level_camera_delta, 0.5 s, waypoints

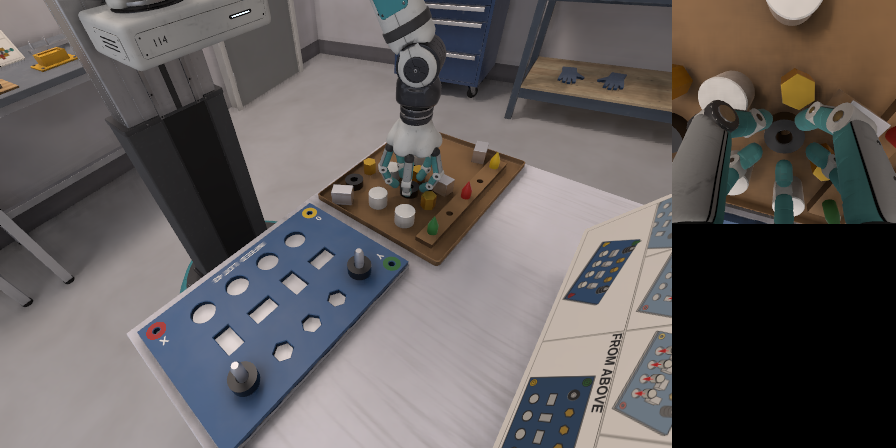R 121 476 586, 0 100 0, 31 0 -95, 46, tips 0 -31 147, 29 -9 146, 18 25 147, -18 25 147, -29 -9 146. Camera 513, -6 71 70, 100 8 0

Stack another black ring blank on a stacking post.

R500516500500500500501i500500500m500500500r500500500l501500500
